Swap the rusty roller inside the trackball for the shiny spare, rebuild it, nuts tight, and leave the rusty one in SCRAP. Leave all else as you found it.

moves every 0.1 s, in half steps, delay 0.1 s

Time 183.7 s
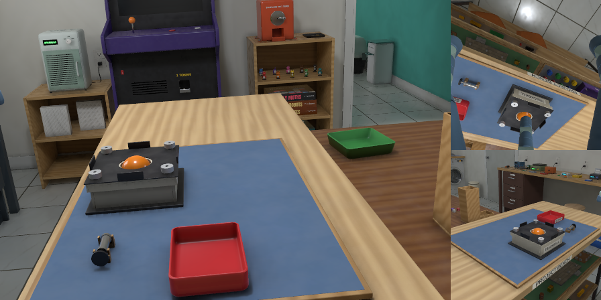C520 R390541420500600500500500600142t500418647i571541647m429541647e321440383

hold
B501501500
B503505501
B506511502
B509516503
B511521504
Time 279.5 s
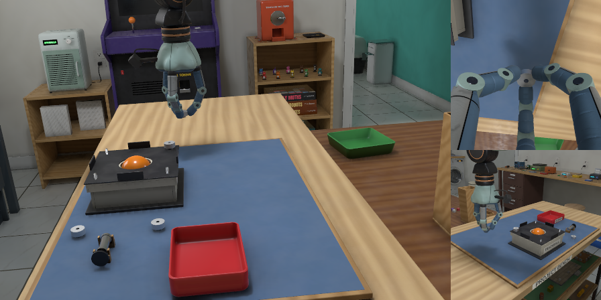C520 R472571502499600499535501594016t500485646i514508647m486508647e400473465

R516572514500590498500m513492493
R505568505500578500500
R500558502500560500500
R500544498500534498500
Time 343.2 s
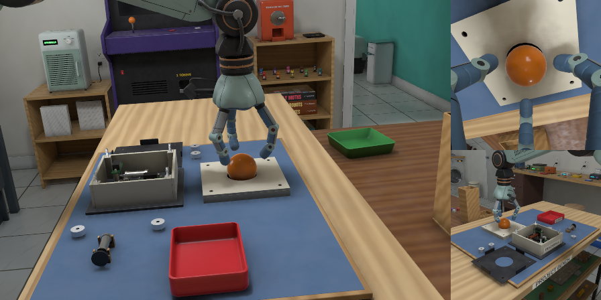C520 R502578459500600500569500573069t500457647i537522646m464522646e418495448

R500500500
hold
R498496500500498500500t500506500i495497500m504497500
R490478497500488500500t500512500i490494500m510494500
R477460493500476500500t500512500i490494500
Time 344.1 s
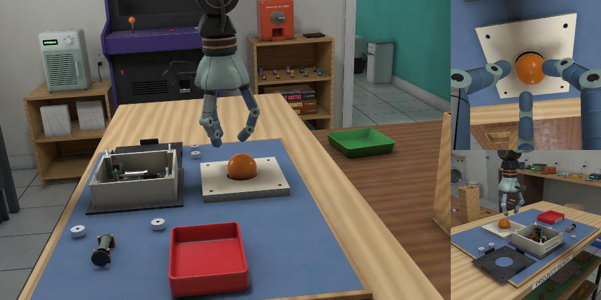C520 R493570456500600500551500586038t500474647i524514647m476514646e411481446

R429498479500462502500t500502499i498499499m502499499
R433500478498464502500t500505498i494496497m506497498
R443500483498472500500t500501500i499499500m501500500
R456500487500478500500t500503499i496498499m503498499
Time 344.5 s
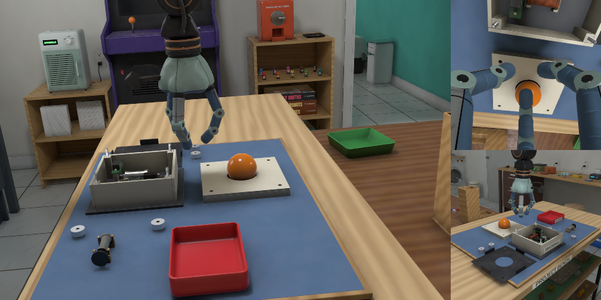C520 R478569451500600500526500597029t500478646i519511646m480512645e400467444

R464500488500480502500t500506498i493496497m506496497
R468500490500484502500t500500501i500501500m500500501
R469502492500486502500t500496502i504502502
R471504492500484500500i505503503
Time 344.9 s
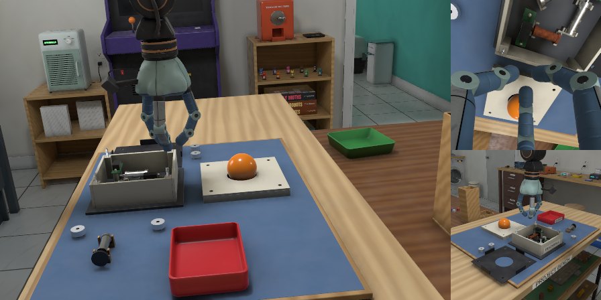C520 R469569449500600500511500599019t500483645i514508644m484509644e395462442

R470506490500484500500m498501501
R473508491498486500500
R477514493498486500500
R481516494500486500500
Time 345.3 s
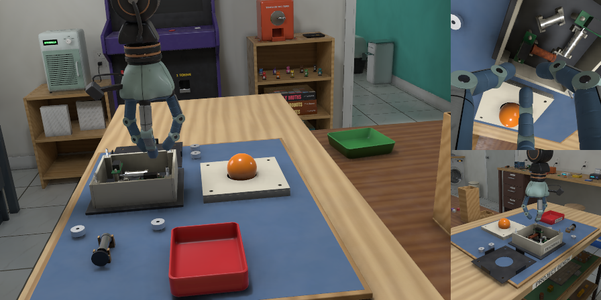C520 R463570447500600500499500600028t500478647i519511647m481511646e391459441

R490510497
hold
hold
hold
R500514500
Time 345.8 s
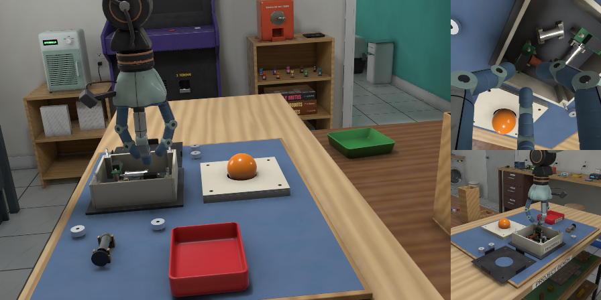C520 R460573446500600500493500600028t500478647i519511647m481511646e390458441

R502528500500498500500
R502534500
R500532500
R500526500
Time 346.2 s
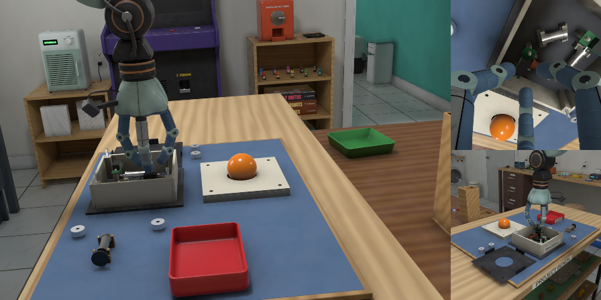C520 R460577446500600500492500600028t500478647i519511647m481511646e393460441

R500520500
hold
hold
R498500500
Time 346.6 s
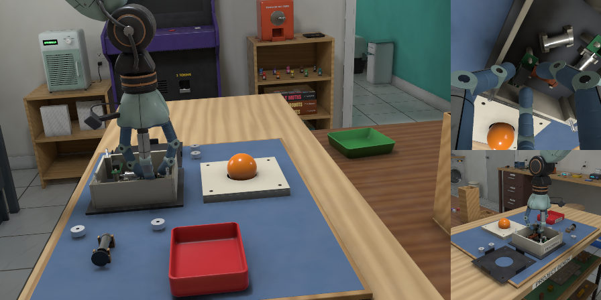C520 R460582446500600500492500600028t500478647i519511647m481511646e395462442

hold
Rt500505500i496497500m504498500
hold
Rt500505500i495497500m504498500
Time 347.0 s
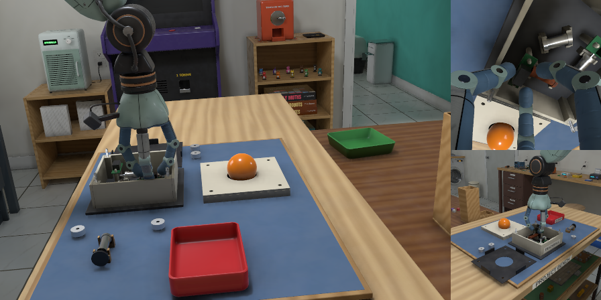C520 R460582446500600500492500600027t500479647i519511647m481511646e395462442

Rt500501500i495498500m504498500
Ri495498500m504498500
Ri500500499m504497500
Ri501500499m504497500
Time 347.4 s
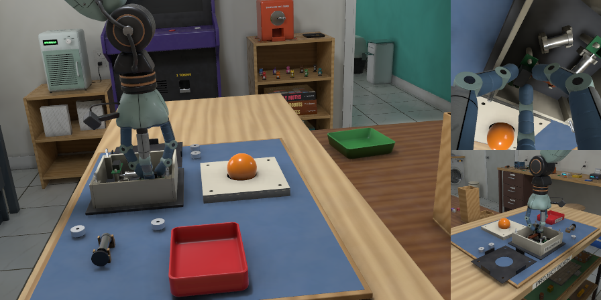C520 R460582446500600500492500600018t500481647i514508647m486509647e395462442

Rt500505498i496497498m502498498
Rt500508496i491494496m506496496
Rt500508497
R500498500i495496497m504496497
